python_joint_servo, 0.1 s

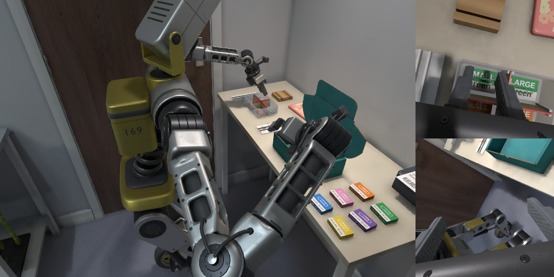R joints -11 76 32 126 -51 78 -4, 317 -234 286, 14 78 -61, 69 -52 -51, 110. L joints 66 68 -76 82 -107 54 21, 546 451 72, 47 3 -88, 6 -100 0, 30. Torso joints 381. Base. Camera -12 -759 720, 17 80 -58, 97 -24 -4
right.servo_j([-0.187, 1.327, 0.562, 2.202, -0.897, 1.356, -0.073])
right.gripper.move(0.110)
left.servo_j([1.151, 1.195, -1.329, 1.437, -1.873, 0.941, 0.366])
left.gripper.move(0.030)
torso.move(0.381)
base.move(0.000, 0.000, 0.000)

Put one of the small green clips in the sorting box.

right.servo_j([-0.187, 1.326, 0.563, 2.202, -0.897, 1.357, -0.073])
left.servo_j([1.112, 1.173, -1.339, 1.407, -1.882, 0.891, 0.367])
left.gripper.move(0.026)
